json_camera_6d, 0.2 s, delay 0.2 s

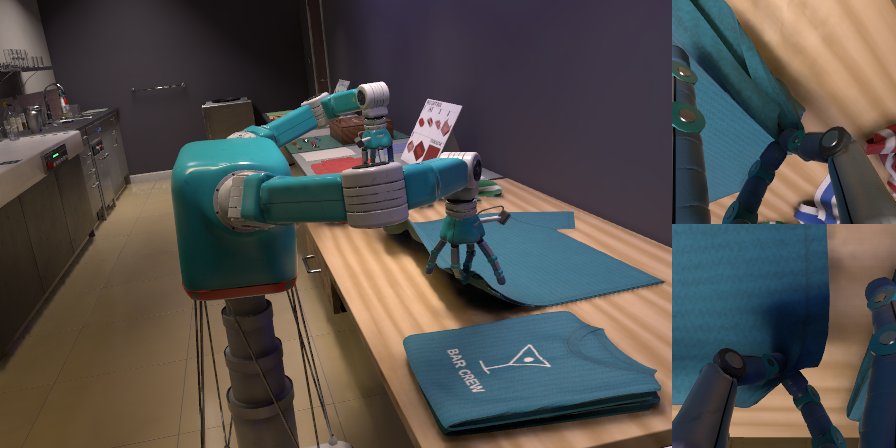R 255 101 1201, 10 95 29, -57 30 -77, 0, tips 0 -6 120, 76 0 122, 0 6 118, -75 0 122. L 120 -137 1666, 10 95 30, -98 15 -15, 0, tips 0 6 121, 83 0 119, 0 -6 121, -75 0 122. Base. Camera 1357, -11 -95 -29
{"right": {"position": [0.255, 0.101, 1.201], "rotation": [0.817, 0.086, -0.570, -0.567, 0.298, -0.768], "gripper": 0.000, "thumb": [0.000, -0.006, 0.120], "index": [0.076, 0.000, 0.122], "middle": [0.000, 0.006, 0.118], "ring": [-0.075, 0.000, 0.122]}, "left": {"position": [0.120, -0.137, 1.666], "rotation": [0.183, 0.275, -0.944, -0.978, 0.151, -0.145], "gripper": 0.000, "thumb": [0.000, 0.006, 0.121], "index": [0.083, 0.000, 0.119], "middle": [0.000, -0.006, 0.121], "ring": [-0.075, 0.000, 0.122]}, "base": [0.000, 0.000, 0.000]}

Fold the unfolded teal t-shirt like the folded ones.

{"right": {"position": [0.233, 0.107, 1.199], "rotation": [0.818, 0.087, -0.569, -0.566, 0.298, -0.769], "gripper": 0.000, "thumb": [0.000, 0.015, 0.103], "index": [0.076, 0.000, 0.121], "middle": [0.000, -0.023, 0.093], "ring": [-0.075, 0.000, 0.122]}, "left": {"position": [0.081, -0.121, 1.665], "rotation": [0.183, 0.276, -0.944, -0.978, 0.149, -0.147], "gripper": 0.000, "thumb": [0.000, -0.018, 0.101], "index": [0.085, 0.000, 0.118], "middle": [0.000, 0.027, 0.089], "ring": [-0.075, 0.000, 0.121]}, "base": [0.000, 0.000, 0.000]}
